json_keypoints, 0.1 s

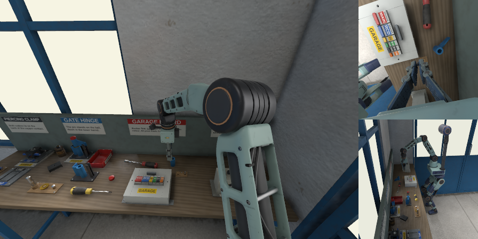R 519 173 1022, 1 -1 -100, 100 -5 1, 8. Base. Camera 11 133 1505, 89 -2 -46, -2 -100 0
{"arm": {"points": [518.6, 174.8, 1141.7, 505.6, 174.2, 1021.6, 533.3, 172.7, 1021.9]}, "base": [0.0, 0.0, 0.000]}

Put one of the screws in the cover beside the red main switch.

{"arm": {"points": [499.1, 231.2, 1150.7, 489.4, 230.3, 1030.7, 509.6, 229.3, 1030.8]}, "base": [-0.1, -0.1, 0.000]}
